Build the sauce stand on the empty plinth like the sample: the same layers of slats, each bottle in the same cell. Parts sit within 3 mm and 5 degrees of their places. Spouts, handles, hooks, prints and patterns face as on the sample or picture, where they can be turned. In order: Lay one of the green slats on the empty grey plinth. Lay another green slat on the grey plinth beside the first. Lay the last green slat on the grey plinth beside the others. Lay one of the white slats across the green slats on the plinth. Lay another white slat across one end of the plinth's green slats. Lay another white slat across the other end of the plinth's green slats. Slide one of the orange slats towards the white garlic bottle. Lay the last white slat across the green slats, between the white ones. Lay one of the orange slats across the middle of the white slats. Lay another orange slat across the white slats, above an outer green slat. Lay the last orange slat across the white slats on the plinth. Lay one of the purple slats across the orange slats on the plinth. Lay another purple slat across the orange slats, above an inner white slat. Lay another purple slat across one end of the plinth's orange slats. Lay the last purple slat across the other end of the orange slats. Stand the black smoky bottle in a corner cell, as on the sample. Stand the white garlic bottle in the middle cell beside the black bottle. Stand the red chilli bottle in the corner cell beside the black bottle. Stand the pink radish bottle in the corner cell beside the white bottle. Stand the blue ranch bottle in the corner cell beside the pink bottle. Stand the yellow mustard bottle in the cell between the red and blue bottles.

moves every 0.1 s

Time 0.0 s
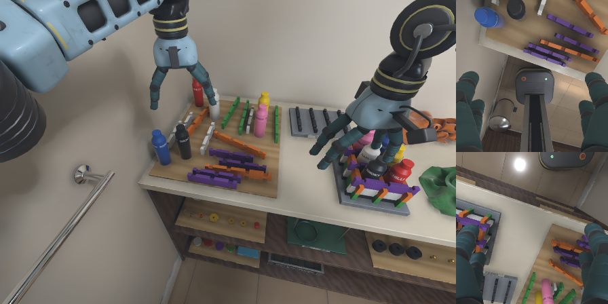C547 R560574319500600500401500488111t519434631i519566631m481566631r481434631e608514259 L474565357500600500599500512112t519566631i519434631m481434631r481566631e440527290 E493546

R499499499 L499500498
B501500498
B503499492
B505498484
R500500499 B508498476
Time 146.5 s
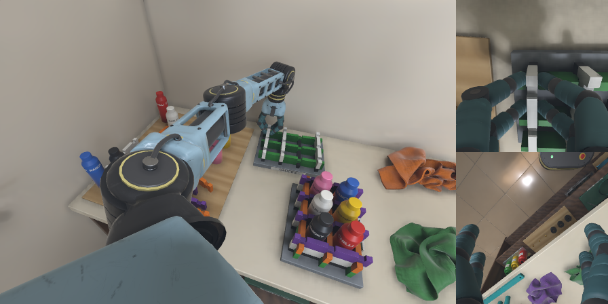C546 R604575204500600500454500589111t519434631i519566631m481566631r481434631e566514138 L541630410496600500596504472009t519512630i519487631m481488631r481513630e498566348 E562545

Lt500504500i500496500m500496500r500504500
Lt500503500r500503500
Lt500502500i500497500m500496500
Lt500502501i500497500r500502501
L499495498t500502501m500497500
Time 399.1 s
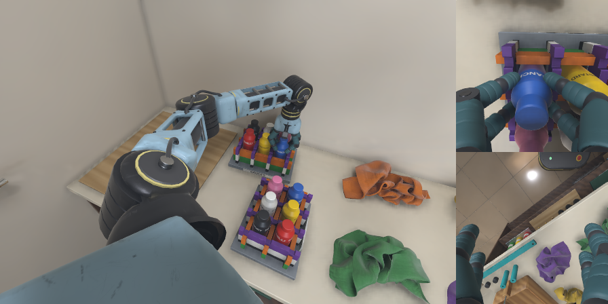C546 R604574204500600500454500589111t519434631i519566631m481566631r481434631e566514138 L550630386500600500407500536023t519520630i519480630m481479630r481521630e482573350 E562545

L500500500
hold
hold
hold
L499500499
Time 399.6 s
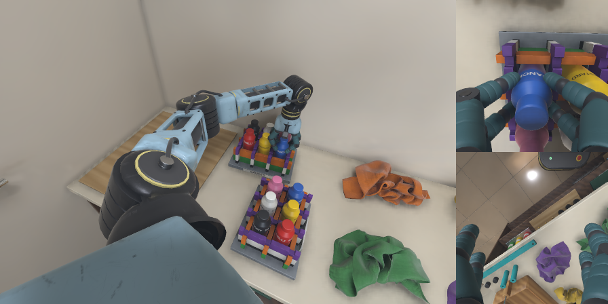C546 R604574204500600500454500589111t519434631i519566631m481566631r481434631e566514138 L550630386500600500407500536023t519520630i519480630m481479630r481521630e482573350 E562545

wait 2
L499499499
L499497499
L499499499
L499500499
hold
L499500499t499489497
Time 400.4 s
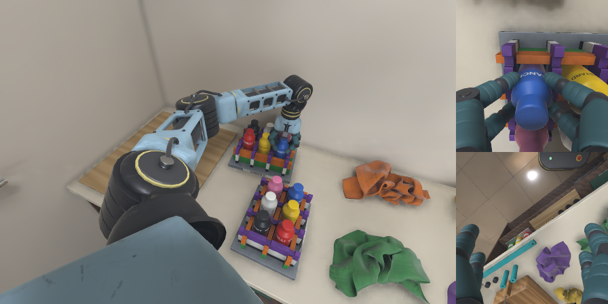C546 R604574204500600500454500589111t519434631i519566631m481566631r481434631e565514137 L550630386500600500407500536023t519520630i519480630m481479630r481521630e482573350 E562545

hold
hold
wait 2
L499499500
L499498501
L499499501
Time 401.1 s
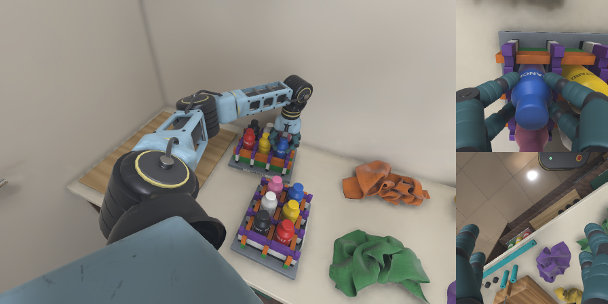C546 R604574204500600500454500589111t519434631i519566631m481566631r481434631e566514138 L550630387500600500407500536024t519520630i519480630m481479630r481521630e482573350 E562545

L499500500
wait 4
L499501500
hold
hold
Lt500491498i500516495m500516495r500483494
